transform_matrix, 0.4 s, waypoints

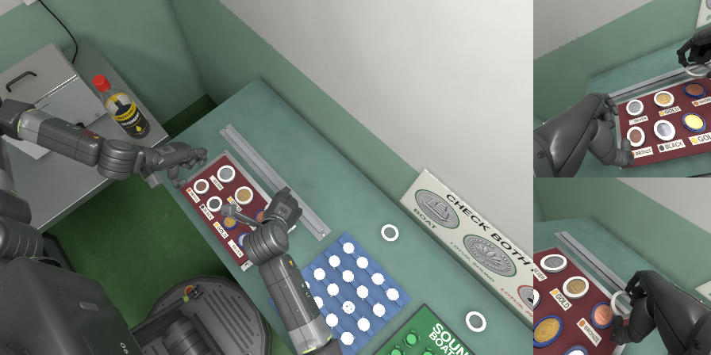R 466 44 51, -7 24 -97, 95 30 0, 29, tips 16 17 107, 16 78 107, 6 43 68, -10 41 61, -21 40 55. L 371 253 83, 4 -24 -97, -99 -17 0, 30, tips 15 -16 107, 16 -78 107, 6 -44 74, -10 -40 66, -22 -39 60. Base. Camera 337 -203 911, 19 35 -92, 76 -64 -9
right matrix: -0.294 0.953 -0.073 0.466 0.923 0.303 0.238 0.044 0.249 0.002 -0.969 0.051; gripper: 0.029; thumb: 0.016 0.017 0.107; index: 0.016 0.078 0.107; middle: 0.006 0.043 0.068; ring: -0.010 0.041 0.061; little: -0.021 0.040 0.055
left matrix: 0.160 -0.986 0.043 0.371 -0.956 -0.165 -0.242 0.253 0.246 -0.002 -0.969 0.083; gripper: 0.030; thumb: 0.015 -0.016 0.107; index: 0.016 -0.078 0.107; middle: 0.006 -0.044 0.074; ring: -0.010 -0.040 0.066; little: -0.022 -0.039 0.060
base: 0.000 0.000 0.000

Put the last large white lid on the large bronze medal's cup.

right matrix: -0.321 0.943 -0.084 0.439 0.914 0.332 0.232 0.060 0.247 -0.003 -0.969 0.036; gripper: 0.026; thumb: 0.017 0.019 0.107; index: 0.016 0.076 0.107; ring: -0.010 0.042 0.060; little: -0.021 0.040 0.054
left matrix: 0.160 -0.986 0.043 0.372 -0.956 -0.165 -0.241 0.253 0.245 -0.003 -0.970 0.083; thumb: 0.015 -0.015 0.107; middle: 0.006 -0.043 0.074; ring: -0.010 -0.040 0.065; little: -0.021 -0.039 0.059
